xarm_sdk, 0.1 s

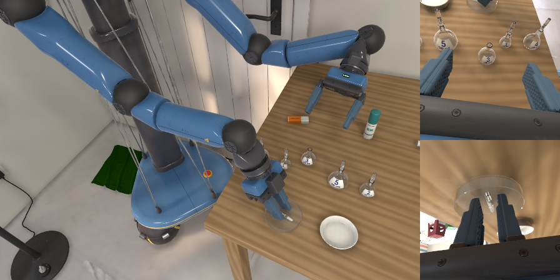R 717 132 22, 47 17 -87, -34 94 0, 22. L 597 366 110, 30 -78 -55, -93 -36 0, 94. Camera 1010 -98 693, -65 21 -73, 45 88 -15
right.set_servo_cartesian([717.1, 132.1, 21.7, -179.9, 29.7, -160.2])
right.set_gripper_position(196)
left.set_servo_cartesian([597.2, 365.5, 109.9, 179.9, -56.5, -68.9])
left.set_gripper_position(850)

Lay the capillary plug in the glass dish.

right.set_servo_cartesian([717.1, 132.1, 21.5, -179.9, 29.7, -160.2])
left.set_servo_cartesian([597.2, 365.6, 109.9, 179.9, -56.5, -68.9])
